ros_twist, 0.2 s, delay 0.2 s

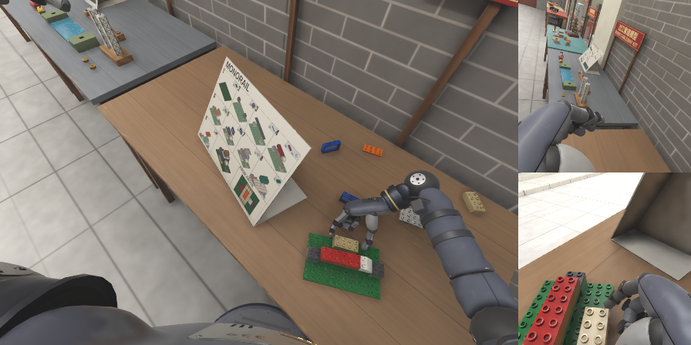R 397 -167 34, -62 12 -78, 19 98 0, 49, tips 15 3 124, 15 90 125, 7 43 74, -10 40 65, -21 39 59. L 420 368 560, 73 -39 -56, -52 -85 -8, 96, tips 15 12 123, 21 -106 124, 4 -106 125, -13 -107 122, -28 -104 102. Base. Head 13 55. Camera 120 16 680, 55 12 -82, 22 -98 0

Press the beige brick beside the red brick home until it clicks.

right_twist: {linear: {x: -0.005, y: 0.040, z: 0.038}, angular: {x: 0.05, y: -0.60, z: 0.12}}
right_gripper: {position: 0.049}
right_thumb: {thumb_x: 0.000, thumb_y: 0.000, thumb_z: 0.000}
right_index: {index_x: 0.000, index_y: 0.000, index_z: 0.000}
right_middle: {middle_x: 0.000, middle_y: 0.000, middle_z: 0.000}
right_ring: {ring_x: 0.000, ring_y: 0.000, ring_z: 0.000}
right_little: {little_x: 0.000, little_y: 0.000, little_z: 0.000}
left_twist: {linear: {x: 0.000, y: 0.000, z: 0.000}, angular: {x: 0.00, y: 0.00, z: 0.00}}
left_gripper: {position: 0.096}
left_thumb: {thumb_x: 0.000, thumb_y: 0.000, thumb_z: 0.000}
left_index: {index_x: 0.000, index_y: 0.000, index_z: 0.000}
left_middle: {middle_x: 0.000, middle_y: 0.000, middle_z: 0.000}
left_ring: {ring_x: 0.000, ring_y: 0.000, ring_z: 0.000}
left_little: {little_x: 0.000, little_y: 0.000, little_z: 0.000}
cmd_vel: {linear: {x: 0.000, y: 0.000}, angular: {z: 0.00}}
head: {pan: 0.00, tilt: 0.00}
